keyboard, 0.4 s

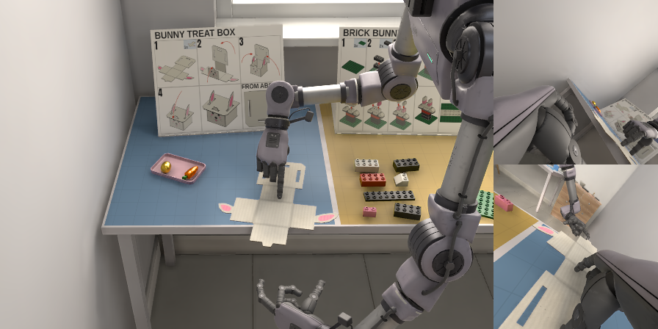R 74 973 1181, 0 100 -1, -17 -1 -98, 73, tips 14 -13 122, 26 105 124, 5 44 74, -11 40 66, -27 38 60. L 88 1013 866, 0 0 100, 100 7 0, 79, tips 16 23 119, 20 -31 83, 5 -111 124, -11 -33 67, -26 -32 62. Base. Camera 985, -1 61 79, 100 1 0

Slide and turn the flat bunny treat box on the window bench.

R> d7 r1 s28 q9 x17 thumb 0 1 0 index -1 -6 1
